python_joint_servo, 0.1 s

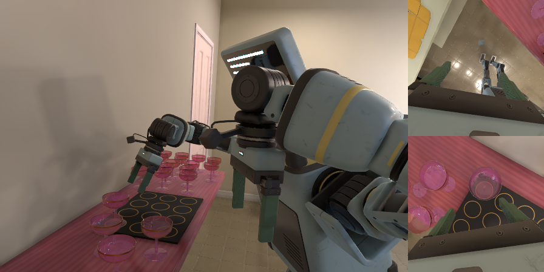R joints 119 51 -87 113 82 -79 44, 522 -205 153, 41 14 -90, 33 -94 0, 101. L joints 157 67 -102 121 -56 108 -122, 325 317 272, 0 0 -100, 0 -100 0, 110. Torso joints 466. Base. Camera 504 718 465, -22 -96 -14, -97 22 6
right.servo_j([2.074, 0.890, -1.520, 1.974, 1.432, -1.374, 0.773])
right.gripper.move(0.101)
left.servo_j([2.748, 1.167, -1.776, 2.114, -0.979, 1.886, -2.132])
left.gripper.move(0.110)
torso.move(0.466)
base.move(0.000, 0.000, 0.000)

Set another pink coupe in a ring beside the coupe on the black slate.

right.servo_j([2.059, 0.731, -1.543, 1.870, 1.392, -1.356, 0.832])
left.servo_j([2.744, 1.168, -1.779, 2.115, -0.981, 1.883, -2.133])
torso.move(0.467)
